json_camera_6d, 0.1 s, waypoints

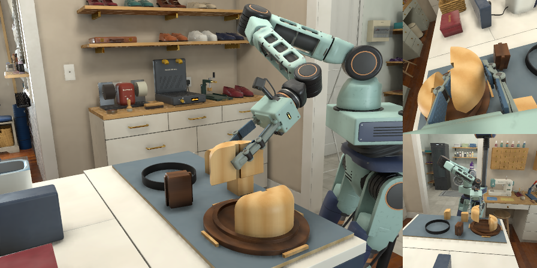R 69 50 784, -70 66 -26, -49 -18 85, 58. Camera 1259, -4 -97 -23
{"arm": {"position": [0.069, 0.050, 0.784], "rotation": [-0.515, -0.732, -0.446, -0.487, -0.178, 0.855], "gripper": 0.058}}

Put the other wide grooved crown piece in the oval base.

{"arm": {"position": [0.089, 0.104, 0.767], "rotation": [-0.515, -0.732, -0.445, -0.490, -0.174, 0.854], "gripper": 0.048}}
